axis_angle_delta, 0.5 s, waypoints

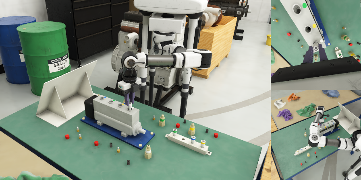R 697 -66 203, 0 -1 -100, -86 50 0, 19. Base. Camera 1612 250 809, -83 -26 -48, -30 95 1

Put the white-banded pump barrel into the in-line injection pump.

position: 0.0 0.0 -2.3; gripper: 0.0
